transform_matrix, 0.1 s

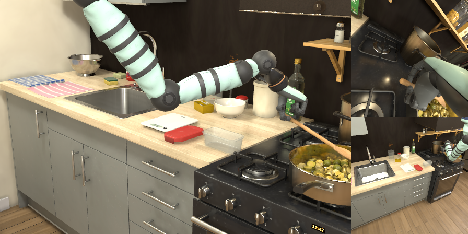R 638 -15 1083, 1 -6 -100, 100 1 1, 0, tips 15 35 107, 22 54 109, 5 45 62, -12 43 55, -28 40 51. Base. Camera -106 -1257 1530, 25 92 -30, 96 -27 0
matrix: -0.007 1.000 0.013 0.638 0.998 0.008 -0.060 -0.015 -0.060 0.013 -0.998 1.083; gripper: 0.000; thumb: 0.015 0.035 0.107; index: 0.022 0.054 0.109; middle: 0.005 0.045 0.062; ring: -0.012 0.043 0.055; little: -0.028 0.040 0.051
base: 0.000 0.000 0.000

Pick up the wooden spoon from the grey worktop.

matrix: -0.060 0.998 0.014 0.638 0.998 0.061 -0.022 -0.019 -0.023 0.013 -1.000 1.077; thumb: 0.021 0.058 0.095; index: 0.021 0.032 0.088; ring: -0.012 0.042 0.056; little: -0.028 0.041 0.051
